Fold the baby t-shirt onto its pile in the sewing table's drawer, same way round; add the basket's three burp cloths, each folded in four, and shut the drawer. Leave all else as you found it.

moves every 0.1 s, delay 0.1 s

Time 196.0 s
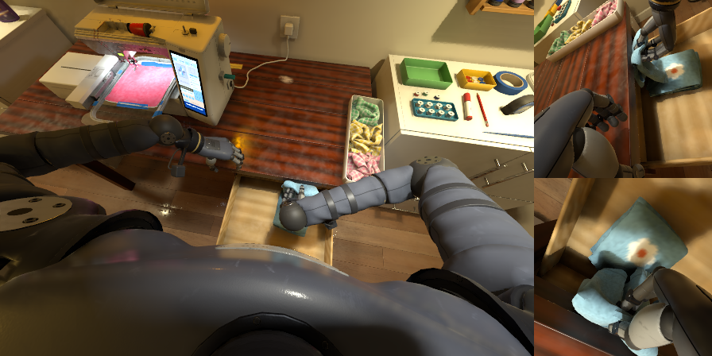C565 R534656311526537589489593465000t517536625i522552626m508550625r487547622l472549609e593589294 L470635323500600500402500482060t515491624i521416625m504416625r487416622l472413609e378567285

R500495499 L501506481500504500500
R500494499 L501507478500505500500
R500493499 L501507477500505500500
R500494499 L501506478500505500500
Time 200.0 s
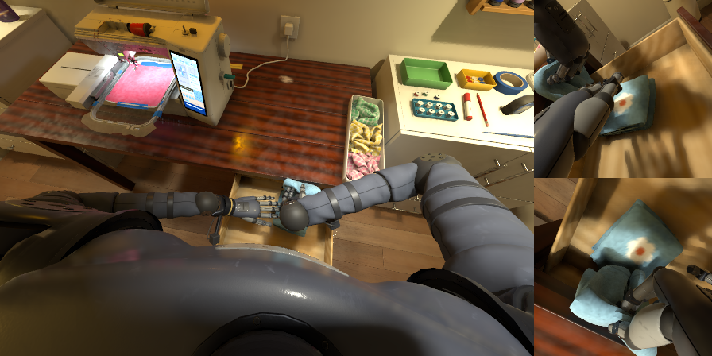C565 R534651310527537589489593465000t517536625i522552626m508550625r487547622l472549609e593588295 L495674290520598501402520491028t556396574i526359600m504347602r482355597l460377585e391599275

L524515493
L524515492
L524514494
L523513497
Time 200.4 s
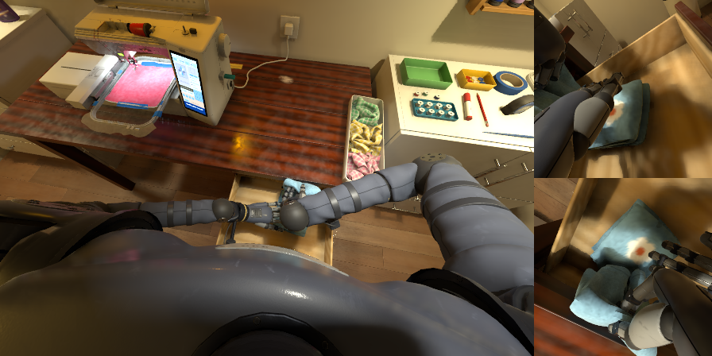C565 R534651310527537589489593465000t517536625i522552626m508550625r487547622l472549609e593588295 L506681287520598501402520491028t556396574i526359600m504347602r482355597l460377585e400609272

L518509507
L512504519
R500500500 L508501527
L507501529
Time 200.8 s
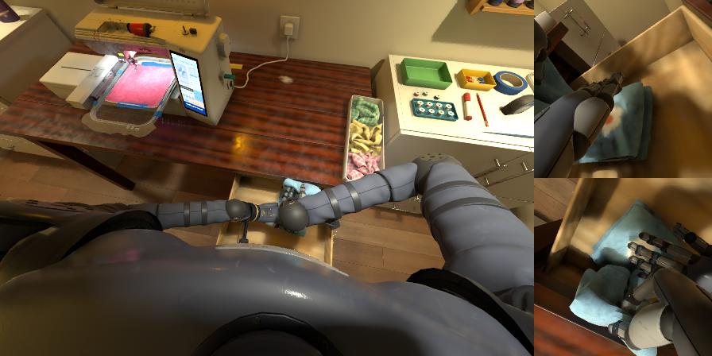C565 R534651310527536589489593465000t517536625i522552626m508550625r487547622l472549609e593588295 L514686290520598502402520491028t556396574i526359600m504347602r482355597l460377585e408613275

L506500527
L505500522
L504500517
L503500513
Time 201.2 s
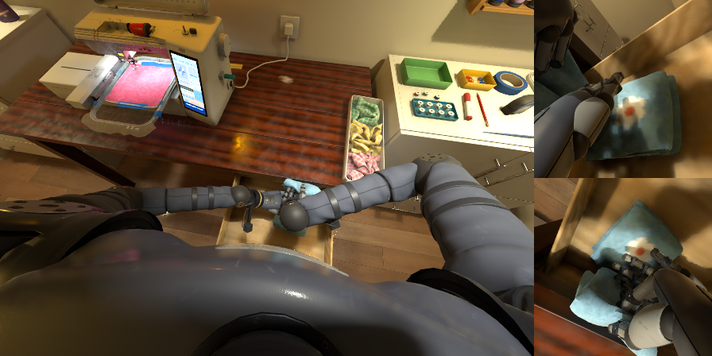C565 R534651310526537589489593465000t517536625i522552626m508550625r487547622l472549609e593588295 L516686301520598501402520491028t556396574i526359600m504347602r482355597l460377585e412611285

L502500507
hold
hold
hold
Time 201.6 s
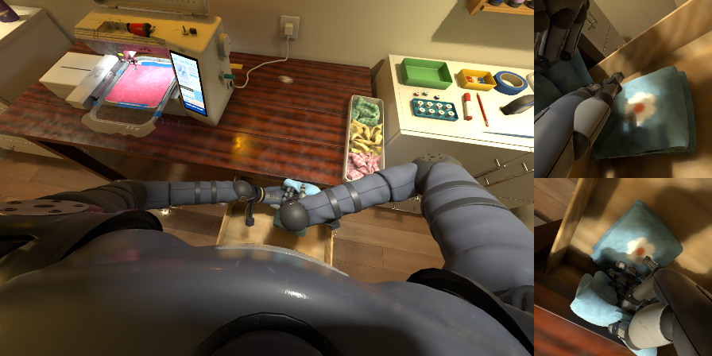C565 R534651310526537589489593465000t517536625i522552626m508550625r487547622l472549609e593588295 L517686305520598502402520491028t556396574i526359600m504347602r482355597l460377585e414610288

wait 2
R500503500 L500503500
R500506500 L500506500
R500510499 L500509500
R499514499 L499512500
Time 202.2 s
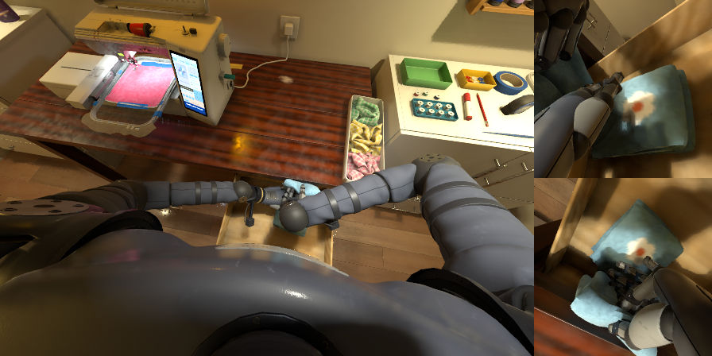C565 R534652310527536589489593465000t517536625i522552626m508550625r487547622l472549609e593588294 L517687305520598502402520491028t556396574i526359600m504347602r482355597l460377585e414611289

R499517498 L498513498
R499517497 L496511496
R499513497 L490506492
R499507497 L484502490
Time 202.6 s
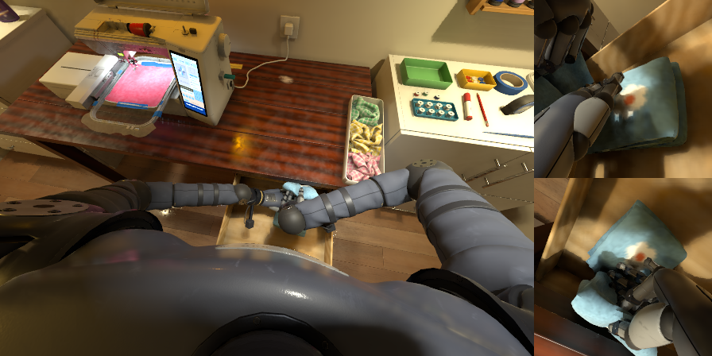C565 R534659309527536589489593465000t517536625i522552626m508550625r487547622l472549609e592592293 L516692304520598501402520491028t556396574i526359600m504347602r482355597l460377585e415611289

R499503497 L482500490
R499503497 L481499490
R499504497 L480499493
R499504497 L480499495
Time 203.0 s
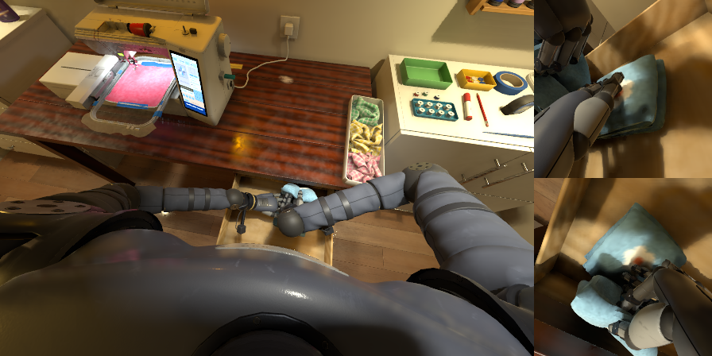C565 R534661308527536589489593465000t517536625i522552626m508550625r487547622l472549609e591593292 L509693300520598502402520491028t556396574i526359600m504347602r482355597l460377585e409609285

R499503498 L480498497
R499503498 L480497497
R499503498 L479496498
R500502497 L479495499
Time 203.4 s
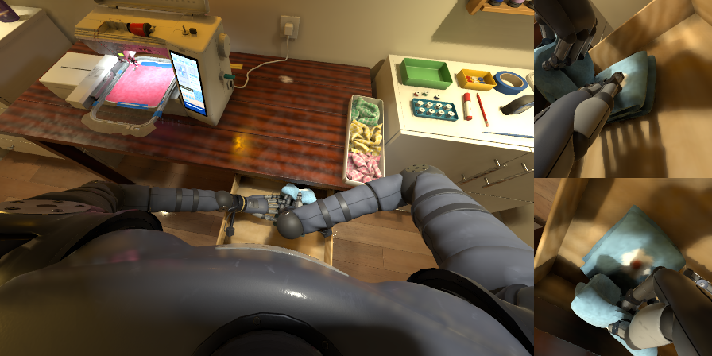C565 R533663307527536589489593465000t517536625i522552626m508550625r487547622l472549609e590594291 L500692298520598502402520491028t556396574i527359600m504347602r482355597l460377585e402604285

R500502497 L480495500
R499503498 L480494500
R499503498 L480493500
R499503497 L481493500
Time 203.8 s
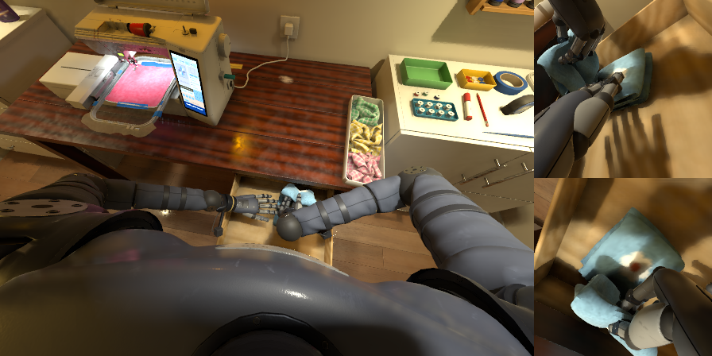C565 R533664306527536589489593465000t517536625i522552626m508550625r487547622l472549609e590595291 L490689298520598502402520491028t556396574i527358600m504347602r482355597l460377585e396597287

R499503496 L482492501
R499504496 L482490502
R499505496 L483488502500500501500
R499505495499500500500 L485487502500500503500
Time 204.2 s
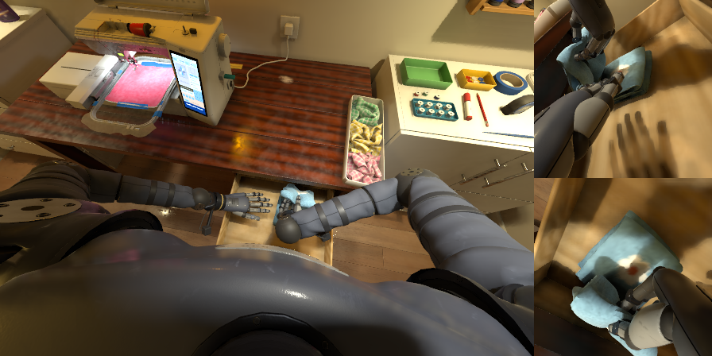C565 R532666305527536589489593465000t517536625i522552626m508550625r487547622l472549609e589597290 L482686298520598502402520491028t556396574i527358600m504347602r482355597l460377585e391589290

R498506494498500500500 L487485502499501504500
R497506493e496501500 L489483502499501503500
R498507493498499501500 L490482502500500503500
R498507493 L492482502500500503500
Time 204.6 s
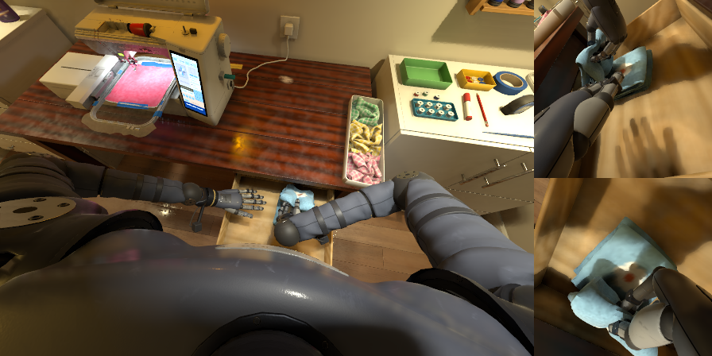C565 R531669302527538589489592463000t517536625i522552626m508550625r487547622l472549609e587598289 L476679299516599501402516491028t556396574i527358599m504347602r482355597l460377585e387582290

R498506493499500500500 L494483501500500503500
R498505495499500500500 L495486501500500503500
R499504496 L496490500
R500502497 L498493501
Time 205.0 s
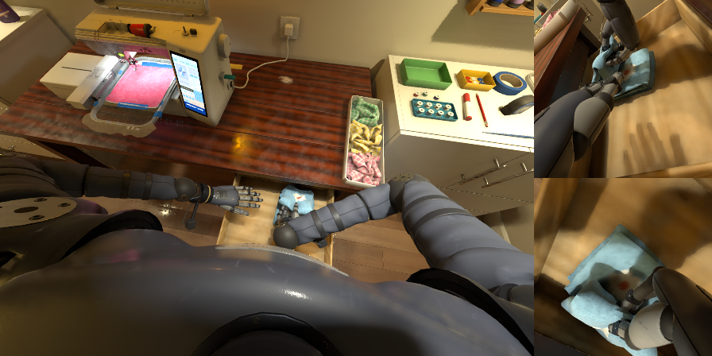C565 R531672299526540588489592461000t517536625i522552626m508550625r487547622l472549609e586600288 L472672300511599501401511491029t556396574i527358599m504347602r482355597l460377585e382577287

R500501499 L499496500499500501500
hold
L501500500500500500500
hold
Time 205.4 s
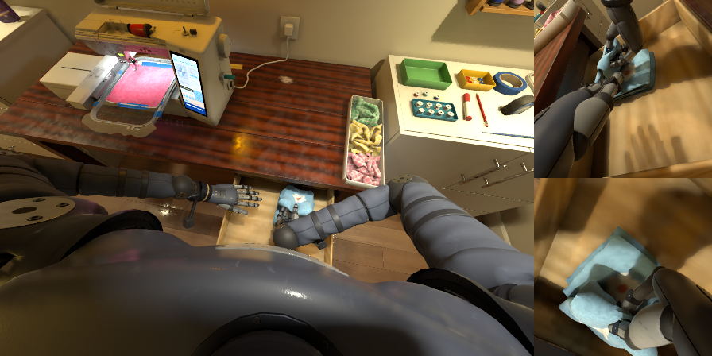C565 R530673299526540588489591461000t517536625i522552626m508550625r487547622l472549609e586600288 L472670300510600500401510491029t556396574i527358599m504347602r482355597l460377585e382576287

L500500500
R500501498499500500500
R499503497
R498505496498500501500
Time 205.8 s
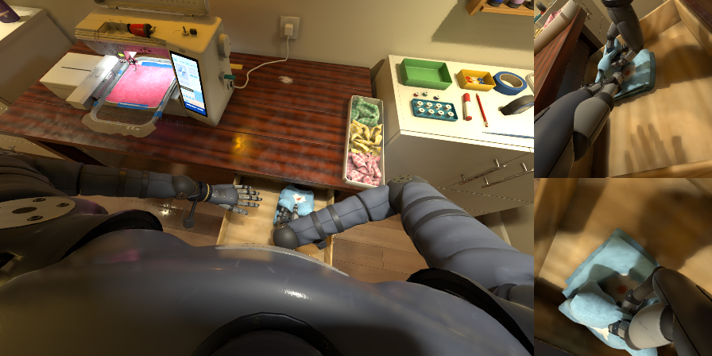C565 R530673298526541587489591460000t517536625i522552626m508550625r487547622l472549609e586600288 L472670300510600501401510491029t556396574i527358599m504347602r482355597l460377585e382576287

R498506494498500501500
R498507492498500501500
R497509491497500501500
R497510490496500501500
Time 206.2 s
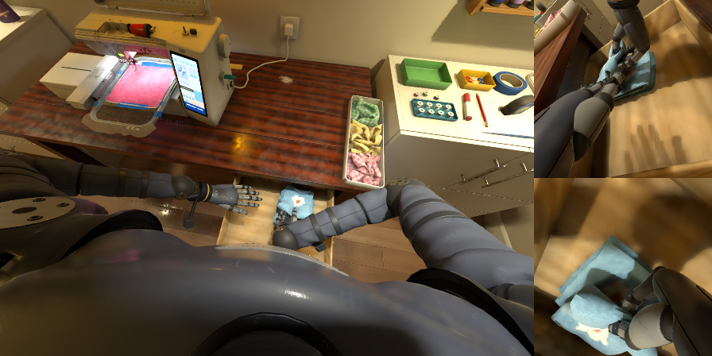C565 R529676295525544586487590457000t517536625i522552626m508550625r487547622l472549609e586602287 L472670300510600501401510491029t556396574i527358599m504347602r482355597l460377585e382576287

R497509490496500501500
R497509490496500501500
R497509490496500501500
R498507492496500501500
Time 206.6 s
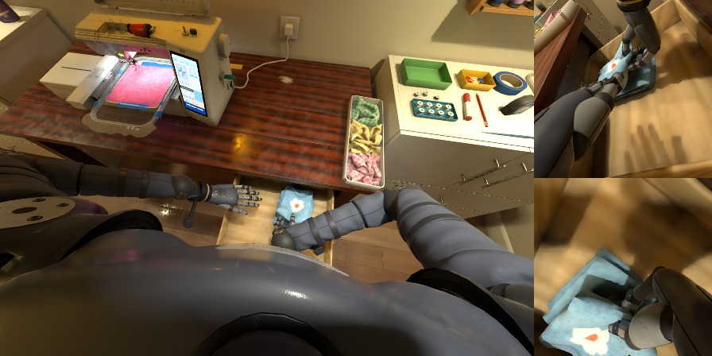C565 R528681291525550583486587452000t517536625i522552626m508550625r487547622l472549609e585604285 L472670300510600501401510491029t556396574i527358599m504347602r482355597l460377585e382576287

R498506493497500501500
R499505495498500501500
R499503496498500501500
hold
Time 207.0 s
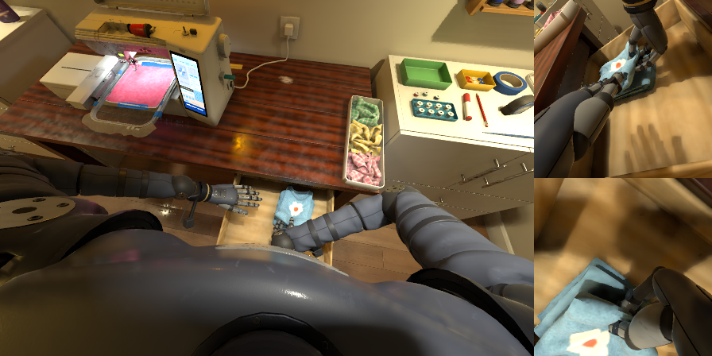C565 R527683288524553581485584449000t517536625i522552626m508550625r487547622l472549609e585605284 L472670300510600501401510491029t556396574i527358599m504347602r482355597l460377585e382576287

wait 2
Lt501501501i500499498
Lt516514509i499505506m500504505r501501502
Lt522541526i497518515m500516513r502509509l501502503
Lt506570542i496524519m500532519r504522518l504506508
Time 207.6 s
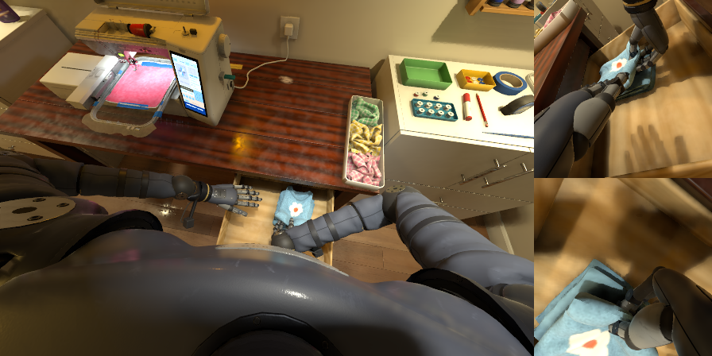C565 R527684288524554581485584448000t517536625i522552626m508550625r487547622l472549609e585605283 L472670300510600501401510491033t566404579i526362603m504349605r482356598l460377585e382576287

Lt465587541i496525516m500536516r504528518l508513513
Lt445575524m500526509r503526514l509513512
Li499512506m500515504r502517507
Lt477523497m500507501l504506504
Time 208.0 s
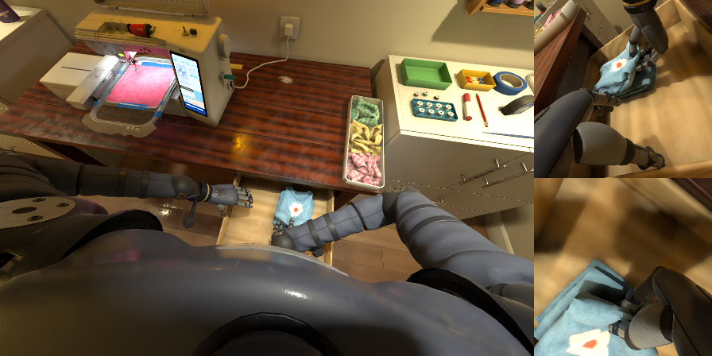C565 R527684288524554581485584448000t517536625i522552626m508550625r487547622l472549609e585605283 L472670300510600501401510491094t533498626i521389622m504389625r487388620l469391599e382576287

hold
R500500499t503537481i496477489m497490494r500501500l500501500 Lt493504499
R499498496t501523490i498491496m497498497r500507500l499506501 Li500498499
R498497495t499502498i499506499m498510500r500512500l499515501
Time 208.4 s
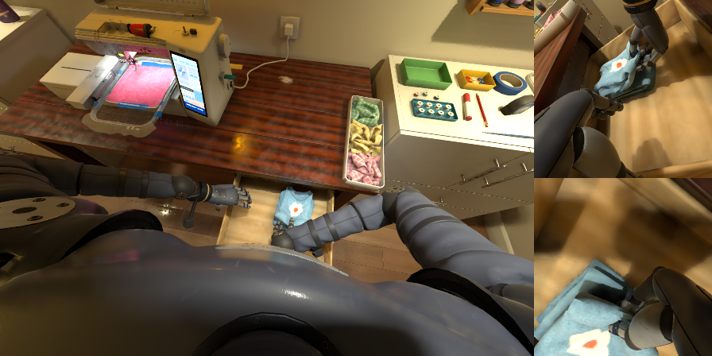C565 R527683287524554581485584448000t517536625i522552626m505549625r487548622l472549609e585605283 L472670300510600501401510491096t517513623i521397625m504394625r488393621l472396602e382576287

Rt498491500i499512499m500515501r500520501l500517500
Rt498488500i499513499m500515501r500514500l501511500
Rt499488500i499511498m500510500l501506499
Rt500496500i500504500m500508501l501503499
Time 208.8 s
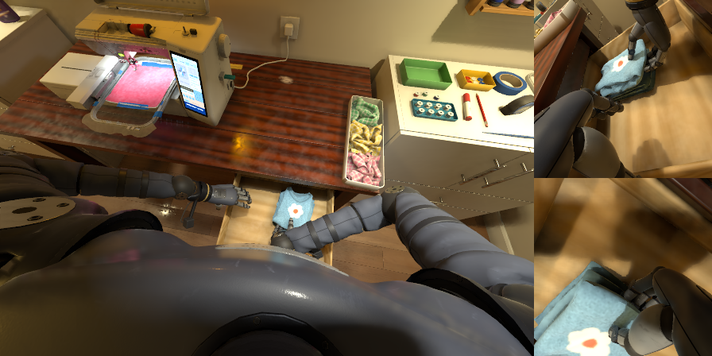C565 R527683286524554581485584448021t515528624i521566626m504563625r487566622l472566610e584606283 L472670300510600501401510491096t516512623i521398625m504394625r488393621l472396602e382576287

Ri500499500m500507501
Rt500502501
Rt500501500m500506502
Rt500501500m500506502
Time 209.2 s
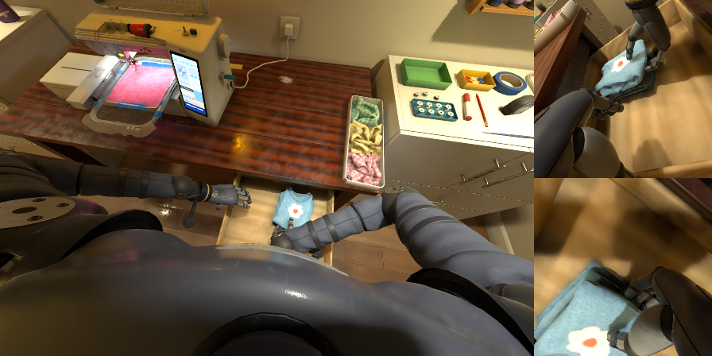C565 R527683286524554581485584448025t515527625i521567625m504566624r487567622l473568609e584606283 L472670300510600501401510491096t516512623i521398625m504394625r488393621l472396602e382576287

hold
Rm499506502
hold
hold
R500501498m500505502
